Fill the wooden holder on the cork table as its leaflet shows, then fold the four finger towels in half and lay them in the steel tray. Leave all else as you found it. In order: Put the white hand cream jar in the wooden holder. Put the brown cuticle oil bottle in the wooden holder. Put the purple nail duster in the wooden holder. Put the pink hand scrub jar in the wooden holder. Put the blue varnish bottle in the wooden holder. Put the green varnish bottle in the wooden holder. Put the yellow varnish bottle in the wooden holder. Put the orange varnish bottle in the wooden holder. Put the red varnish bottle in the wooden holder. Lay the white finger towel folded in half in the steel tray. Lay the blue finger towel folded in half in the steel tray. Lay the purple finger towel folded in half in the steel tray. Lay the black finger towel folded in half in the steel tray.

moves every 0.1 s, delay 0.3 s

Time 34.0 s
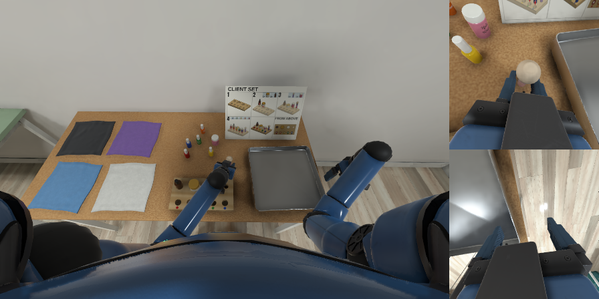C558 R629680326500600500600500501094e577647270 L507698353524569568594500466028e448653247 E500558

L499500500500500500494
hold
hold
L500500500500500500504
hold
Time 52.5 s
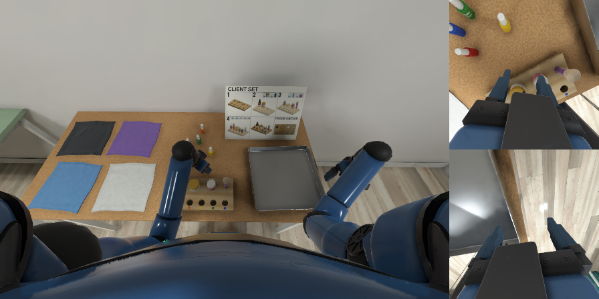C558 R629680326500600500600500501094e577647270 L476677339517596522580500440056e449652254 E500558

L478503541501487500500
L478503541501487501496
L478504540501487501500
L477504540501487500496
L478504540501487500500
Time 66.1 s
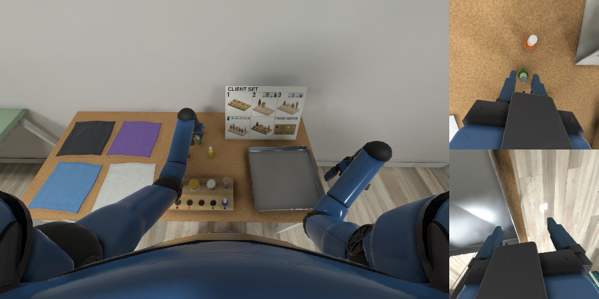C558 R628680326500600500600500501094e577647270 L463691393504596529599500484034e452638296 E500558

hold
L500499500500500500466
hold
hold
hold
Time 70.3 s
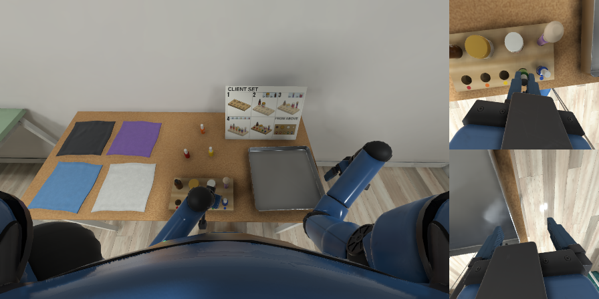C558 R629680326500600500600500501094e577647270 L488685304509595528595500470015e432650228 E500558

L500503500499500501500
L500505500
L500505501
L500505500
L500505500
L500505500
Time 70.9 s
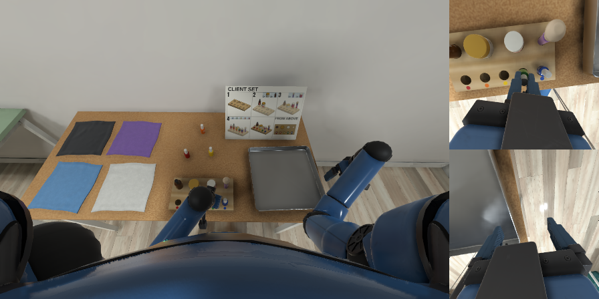C558 R629680326500600500600500501094e577647270 L488686304508596527595500470015e433650229 E500558

L500505500
L500505500
L500505500
L500505499
L500506499
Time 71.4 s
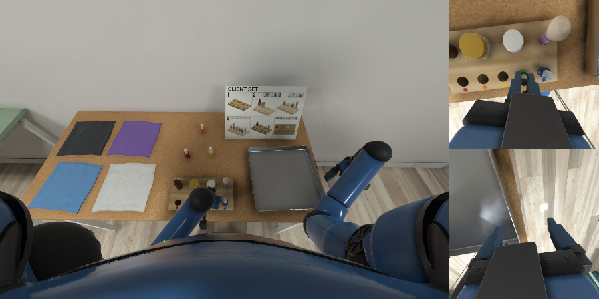C558 R629680326500600500600500501094e577647270 L488689304508596527595500470015e432650228 E500558

L500505500
L500504500
hold
L500500500
hold
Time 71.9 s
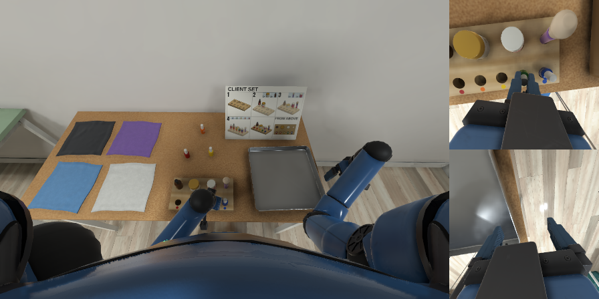C558 R629680326500600500600500501094e577647270 L488692304508596527595500470015e432650228 E500558

hold
hold
hold
hold
L500500500500500500519
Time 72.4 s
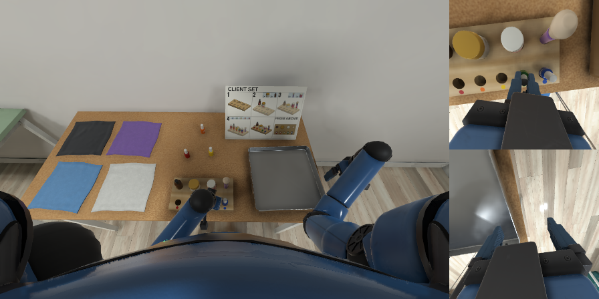C558 R628680326500600500600500501094e577647270 L488692304508596527595500470015e432650228 E500558

hold
hold
hold
hold
hold
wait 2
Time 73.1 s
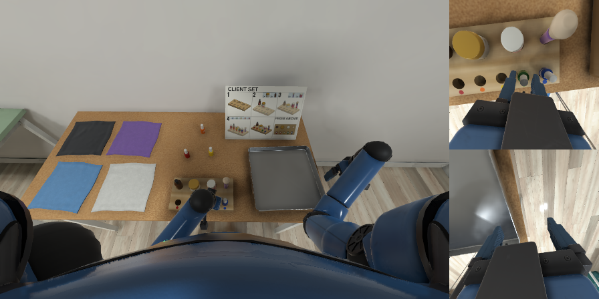C558 R629680326500600500600500501094e577647270 L488692304508596527595500470034e432650228 E500558

L499493500
L499485500
L500477501
L499473504
L496476515500499501500
L493482526500498501500
L491488535499497500500
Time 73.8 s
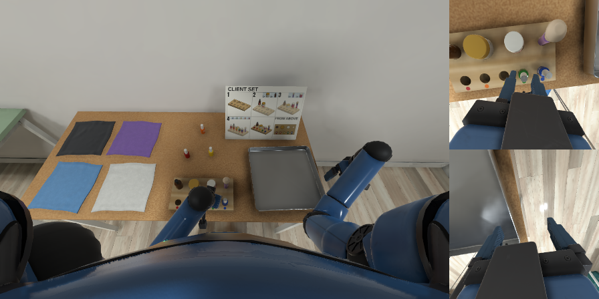C558 R629680326500600500600500501094e577647270 L487685304509596528595500470034e433650229 E500558

L490493541499497500500
L490496543500497500500
L491497543
L495499543500498501500
L499501543500497501500
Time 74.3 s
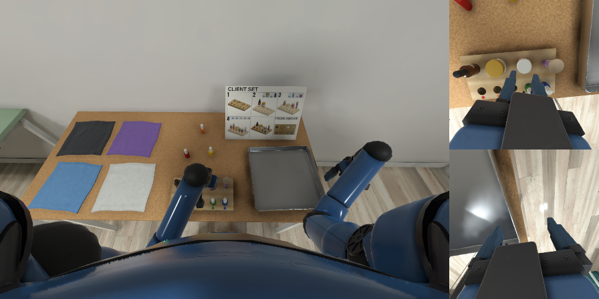C558 R628680326500600500600500501094e577647270 L482677324507596527597500475034e445653242 E500558

L501502544501497500500
L501502544501498500500
L501502544500498500500
L501502544500497500500
L501503543
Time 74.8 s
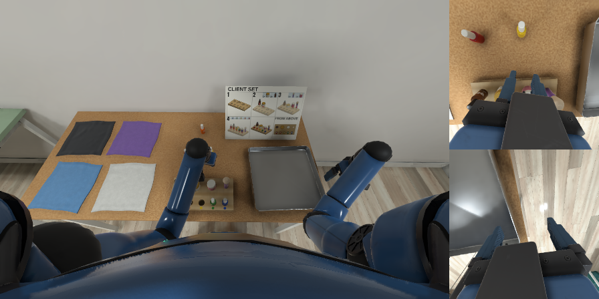C558 R628680326500600500600500501094e577647270 L481677346506596527598500479034e452652258 E500558

L501504541501498500500
L501507531
L500511519500499500500
L500512509
L500510502
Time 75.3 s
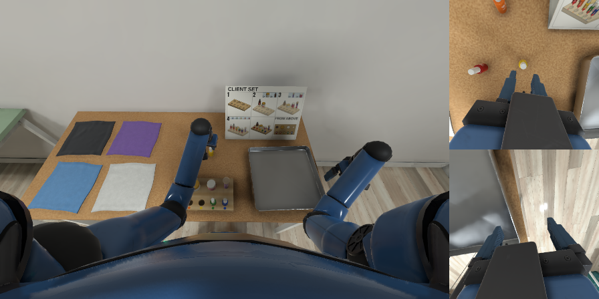C558 R628680326500600500600500501094e577647270 L481679369505596527598500483034e457646278 E500558

L500506499501500500500
hold
hold
hold
L500503500
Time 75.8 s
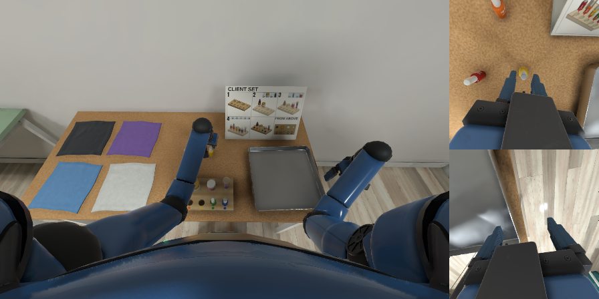C558 R629680326500600500600500501094e577647270 L481685373504596527599500483034e457645281 E500558

L500506499
L501511499
L501514500
L500514500
L500512500
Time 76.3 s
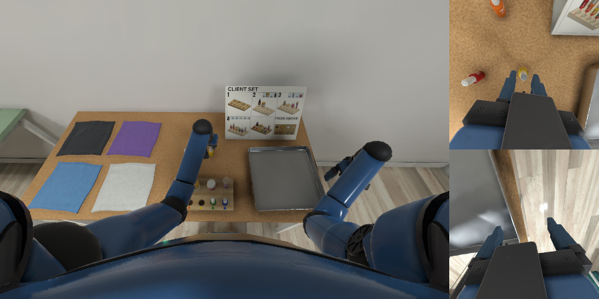C558 R628680326500600500600500501094e577647270 L481687372504596527599500483034e457645281 E500558

L500509499
L500505500
L500503500
hold
hold
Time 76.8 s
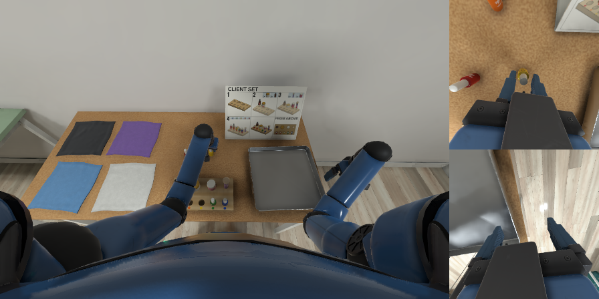C558 R629680326500600500600500501094e577647270 L482693372504596527599500483034e457646280 E500558

L500499500500500500466
hold
hold
hold
hold
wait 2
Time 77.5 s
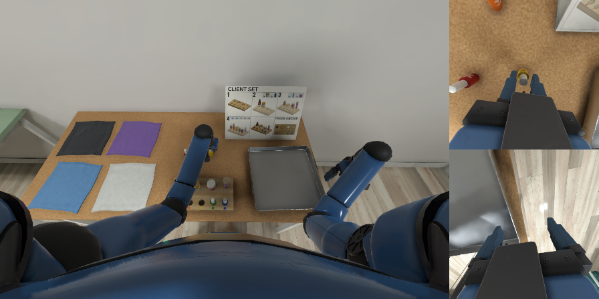C558 R628680326500600500600500501094e577647270 L482694372504596527599500483024e457646280 E500558

hold
L500493500
L500484499
L500475498
L499470496
L497472485
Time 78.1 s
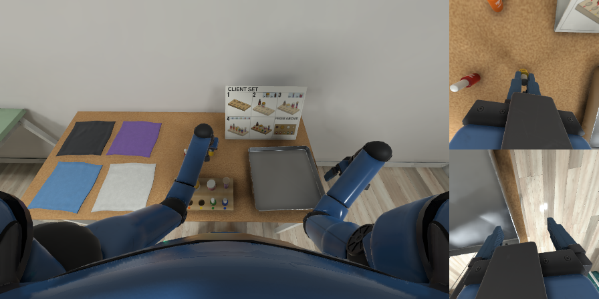C558 R629680326500600500600500501094e577647270 L482692372504596527599500483015e457646280 E500558

L494477471500501500500
L492483461500502500500
L491487456499502500500
L491489454499502500500
L492490453
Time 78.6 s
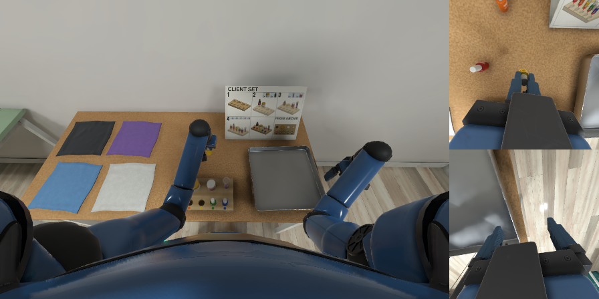C558 R628680326500600500600500501094e577647270 L479677361505596528598500482015e455648273 E500558

L494493453500502500500
L495496453
L495498452499502500500
L495499452499502500500
L496500452499502500500
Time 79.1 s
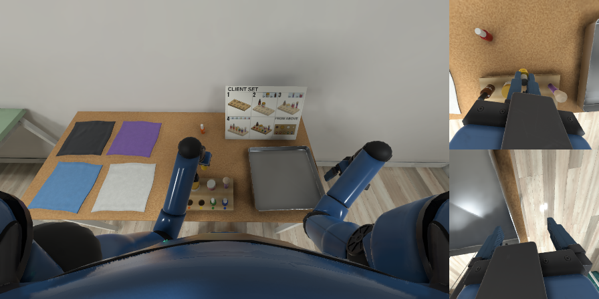C558 R629680326500600500600500501094e577647270 L476672338506596528598500478015e451652257 E500558

L496502453
L497509456500501500500
L499516463
L500522476
L500525489
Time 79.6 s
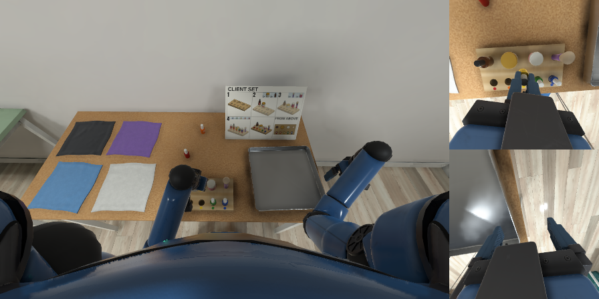C558 R629680326500600500600500501094e577647270 L474672312507596527597500476015e442652234 E500558

L500521497
L500514500
hold
L500501500
hold
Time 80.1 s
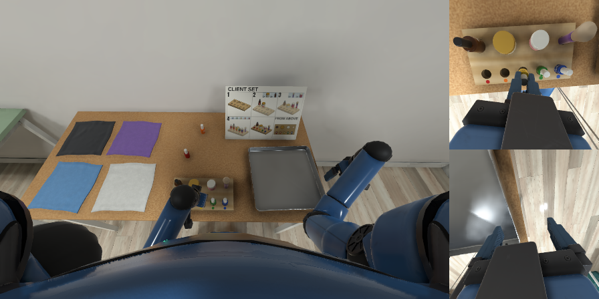C558 R629680326500600500600500501094e577647270 L474684304507596527597500475015e433648220 E500558

hold
L500500500
L500502500
L500505500
L500505499
L500505499
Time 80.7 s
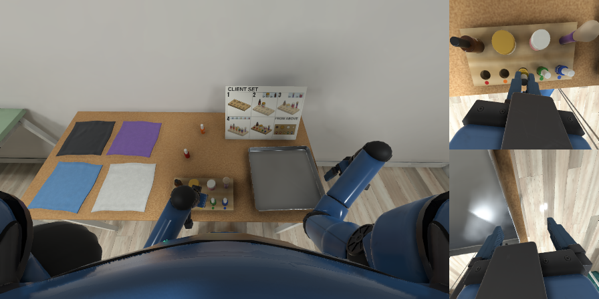C558 R629680326500600500600500501094e577647270 L474685304507596527597500475015e433648220 E500558

L500505500
L500505500
L500505500
L500505500
L500505500
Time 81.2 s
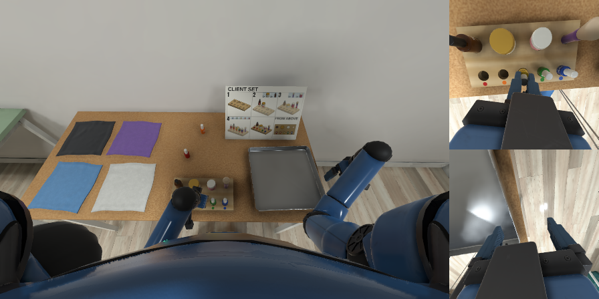C558 R629680326500600500600500501094e577647270 L474687304507596527597500475015e433648219 E500558

L500505500
L500506500
L500505500
L500505500
hold
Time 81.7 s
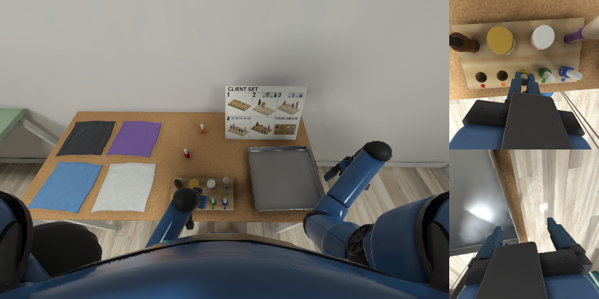C558 R629680326500600500600500501094e577647270 L474691304507596527597500475015e432647218 E500558

L500500500
hold
hold
hold
hold
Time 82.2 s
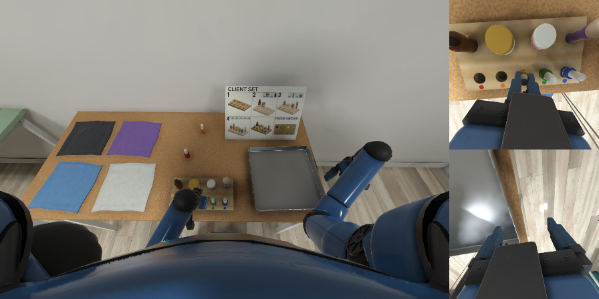C558 R629680326500600500600500501094e577647270 L474692304507596527597500475015e432647218 E500558

hold
L500500500500500500519
hold
hold
hold
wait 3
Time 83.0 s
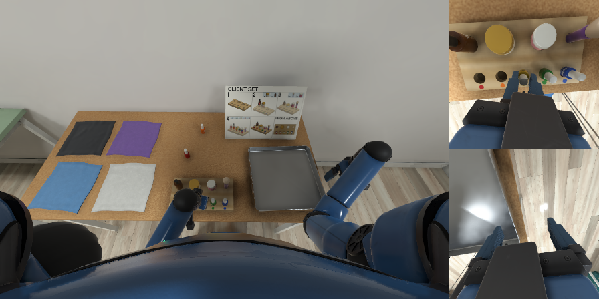C558 R629680326500600500600500501094e577647270 L474692304507596527597500475031e432647218 E500558

hold
L500492499
L500484500
L500476502
L499473506
L499477519499499500500
L499485533
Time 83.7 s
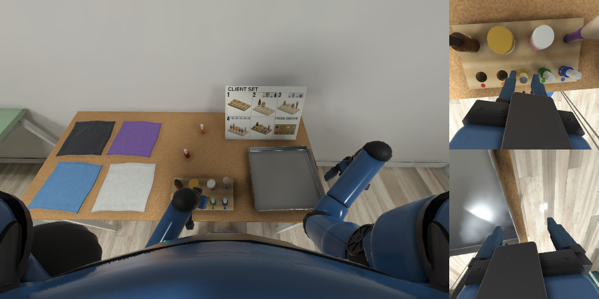C558 R629680326500600500600500501094e577647270 L474688304507596527597500475034e433648220 E500558

L498491543500498500500
L498495547500498500500
L498496548500498500500
L498496547500498500500
L497497546500498500500
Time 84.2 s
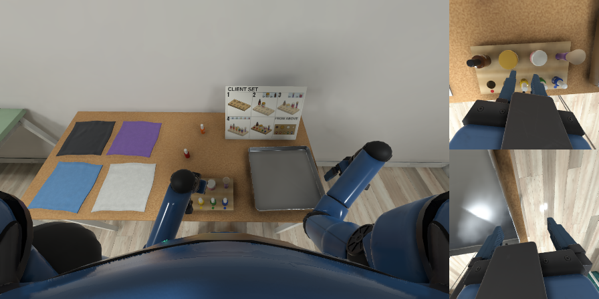C558 R628680326500600500600500501094e577647270 L473678317507596527597500477034e442652232 E500558

L497498547501498501500
L497500548501498501500
L497501547
L497501547500499500500
L497500547
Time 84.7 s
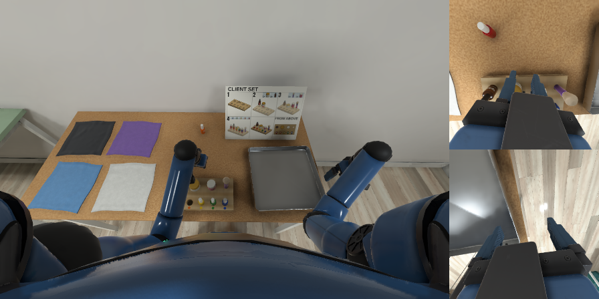C558 R629680326500600500600500501094e577647270 L471677346505596526598500481034e451651261 E500558

L497500547501499500500
L497501547501498500500
L497501547
L497501547501499500500
L497501547501499500500
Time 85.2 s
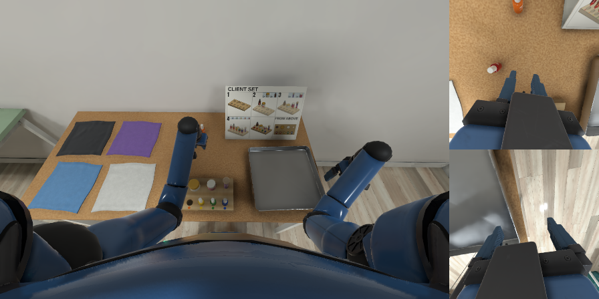C558 R629680326500600500600500501094e577647270 L470678369505596526598500483034e453646279 E500558

L498501547
L498501547500499500500
L498502545501498500500
L498506534
L499511522
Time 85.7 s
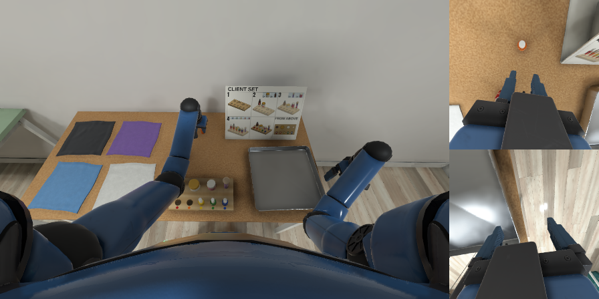C558 R629680326500600500600500501094e577647270 L468679396504596526599500485034e455633302 E500558

L500512510
L500511502
L500507499
hold
L501500500
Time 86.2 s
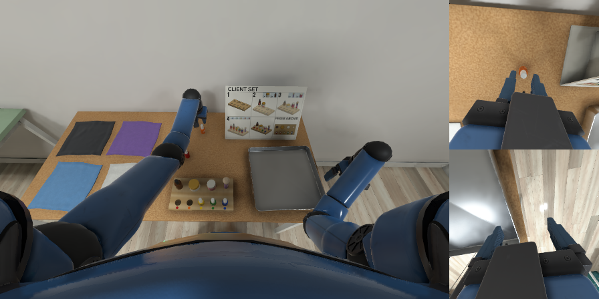C558 R628680326500600500600500501094e577647270 L466683412503596527599500487034e455618317 E500558

hold
hold
L500502500
L500506500
L500511500
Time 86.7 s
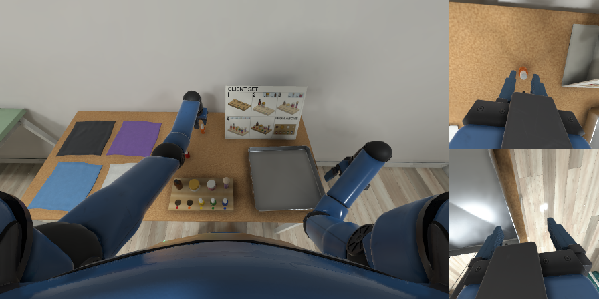C558 R628680326500600500600500501094e577647270 L467685412504596527599500487034e455618317 E500558

L501514500
L501514500
L501512500
L500509499500499499500
L500506499
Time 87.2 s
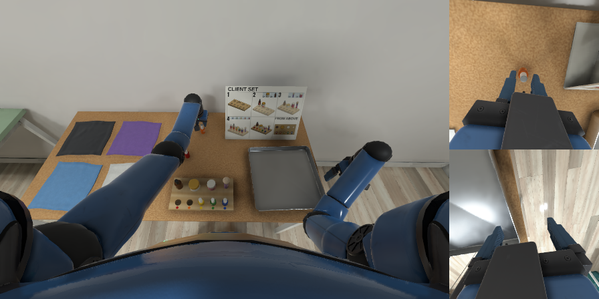C558 R629680326500600500600500501094e577647270 L467689412504596527599500487034e456616318 E500558

L500503500500500500500
L500500500
hold
L500500499500500500466
hold
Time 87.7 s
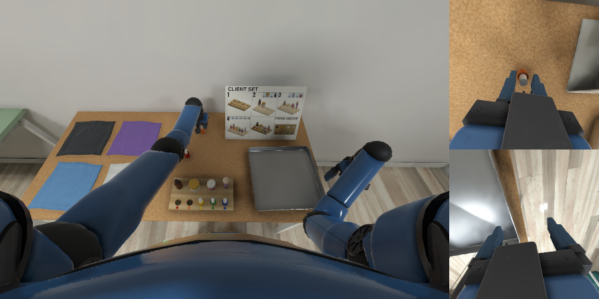C558 R629680326500600500600500501094e577647270 L467694412504596527599499487034e456614320 E500558

hold
hold
hold
hold
hold
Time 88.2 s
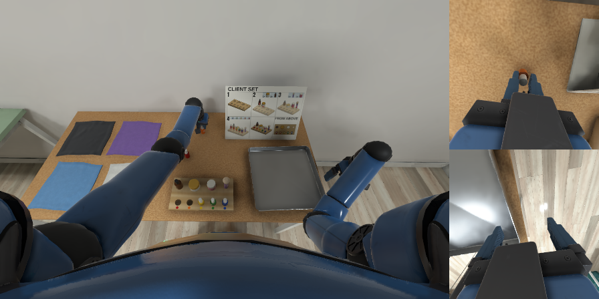C558 R629680326500600500600500501094e577647270 L467694412504596527599500487016e456614320 E500558

hold
L500493500
L500485500
L500476498
L500471495
L499475484
L498482471
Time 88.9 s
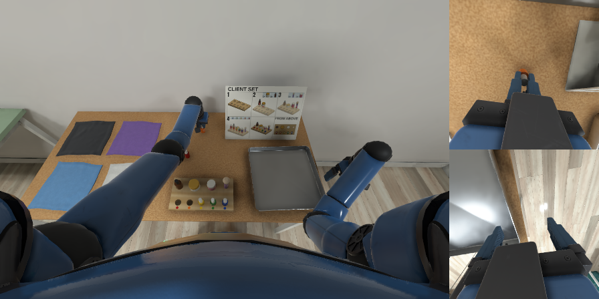C558 R629680326500600500600500501094e577647270 L467691412504596527599500487015e456616318 E500558

L498489460
L498492455
L498494453499501500500
L498495453
L498495454
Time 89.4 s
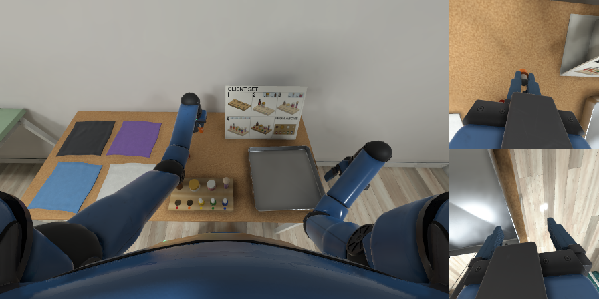C558 R629680326500600500600500501094e577647270 L467679398504596528599500487015e454634300 E500558

L498495454
L499495454
L499495454500501500500
L498495454
L498495454
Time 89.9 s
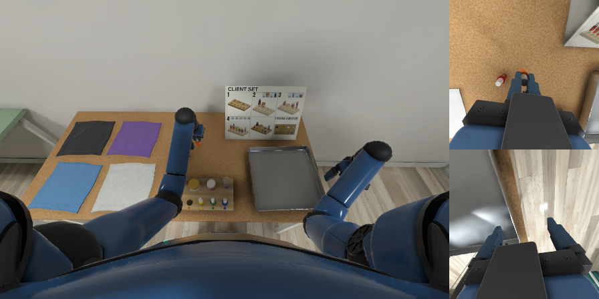C558 R629680326500600500600500501094e577647270 L466675372504596527599500486015e452646279 E500558

L497496454
L496498454499501500500
L495499454
L495499454
L495499454
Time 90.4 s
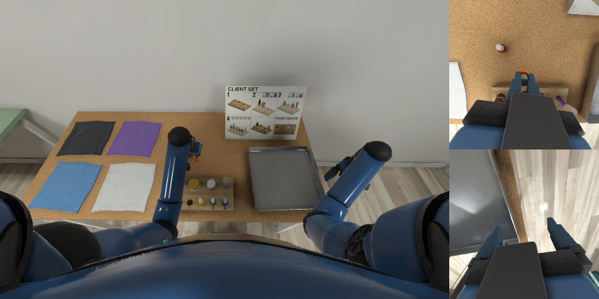C558 R629680326500600500600500501094e577647270 L465672350504596528599500485015e450651263 E500558

L495499454500501500500
L495501455
L495503455
L495509459
L496516465
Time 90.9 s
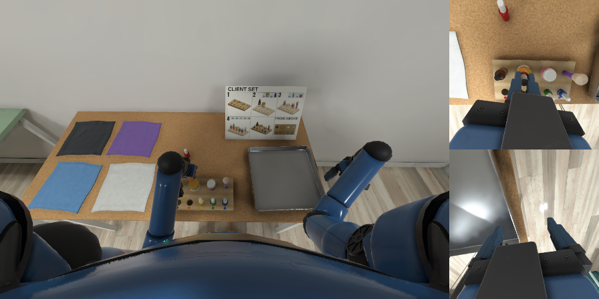C558 R628680326500600500600500501094e577647270 L462672322505596528599500484015e445652233 E500558

L497521478
L499524491
L500520498
L500513500
L500506500
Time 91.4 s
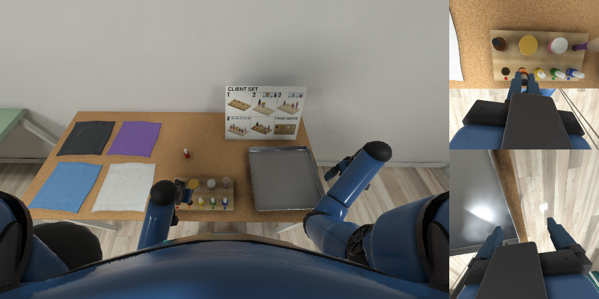C558 R629680326500600500600500501094e577647271 L460679304505596527599500484015e439646213 E500558

hold
L500500500
hold
hold
L500502500
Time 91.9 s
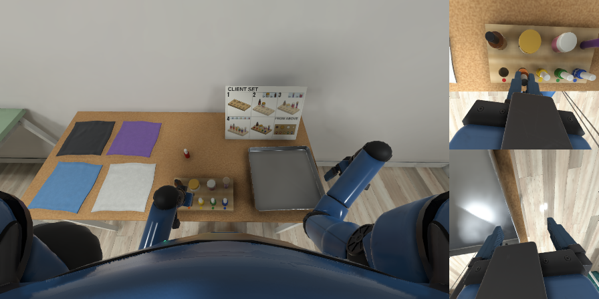C558 R628680326500600500600500501094e577647270 L460685304505596527599499484015e439646212 E500558

L500504500
L499505499499500501500
L499505499
L500505500
L500505500
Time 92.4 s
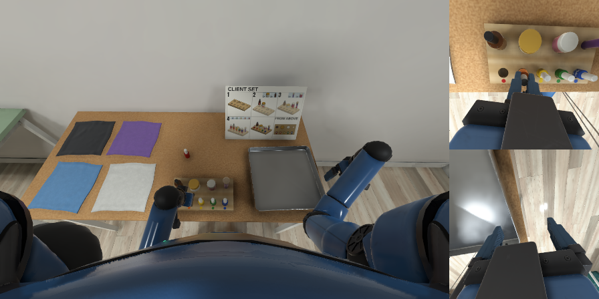C558 R628680326500600500600500501094e577647270 L460686304504596527599500484015e439646212 E500558

L500505500
L500505500
L500505500
L500506499
L500506499
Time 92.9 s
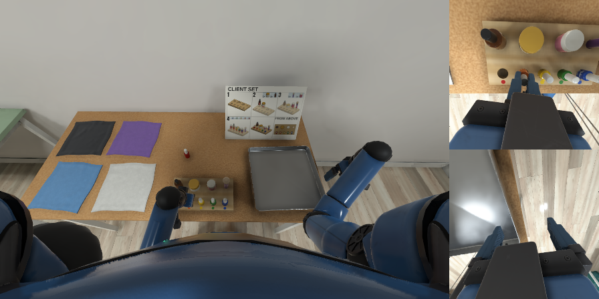C558 R629680326500600500600500501094e577647270 L460689304504596526599500484015e439646212 E500558

L500505500
L500505500
hold
L500500500
hold
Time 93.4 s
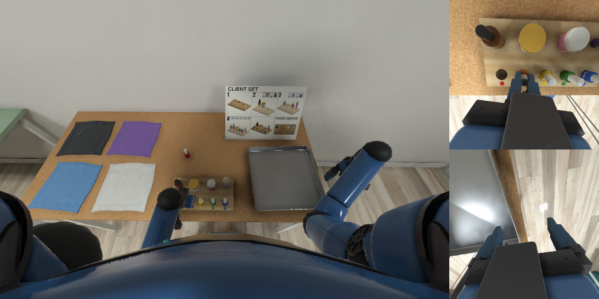C558 R629680326500600500600500501094e577647270 L460692304504596526599500484015e439646211 E500558

hold
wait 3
L500500500500500500519
hold
hold
hold
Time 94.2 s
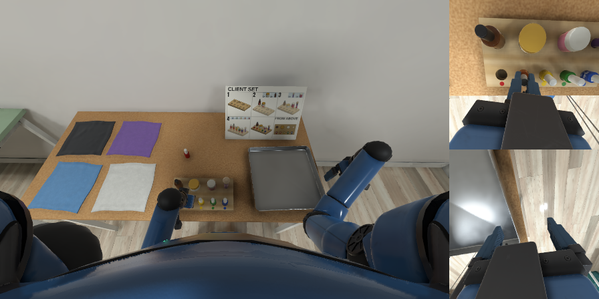C558 R629680326500600500600500501094e577647270 L460692304504596526599500484015e439646211 E500558

hold
hold
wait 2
L500492500
L500483500
L500475502
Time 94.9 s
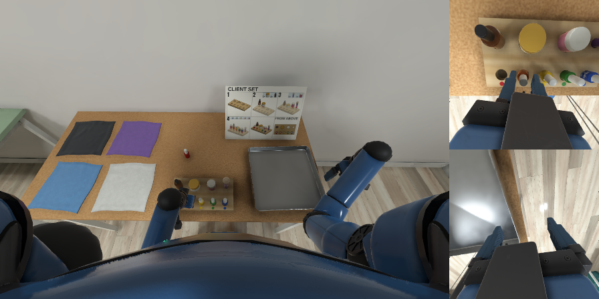C558 R629680326500600500600500501094e577647270 L460692304504596526599500484034e439646211 E500558

L500472506
L501476519
L502483534500499500500
L502489544499498500500
L502492548499498500500
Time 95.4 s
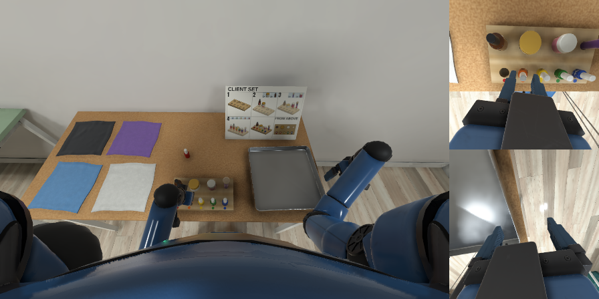C558 R629680326500600500600500501094e577647270 L460682305504596527599500483034e440647214 E500558

L502493549
L501494548500499500500
L495498546500498500500
L489501545500498500500
L485503545500498500500
